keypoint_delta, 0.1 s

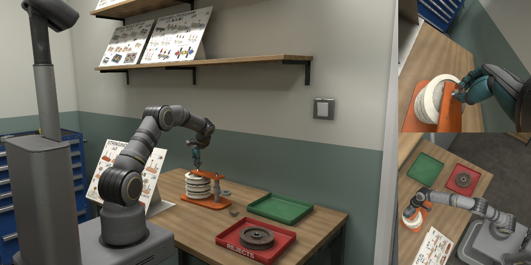R -19 406 1393, 0 100 0, -28 0 96, 14, tips 13 24 105, 18 50 105, 4 51 105. Base. Camera 574, 0 18 98, 100 2 0

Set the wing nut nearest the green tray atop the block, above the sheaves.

R500507500496499513504499486t501511497i500494498m500494498 B500500500
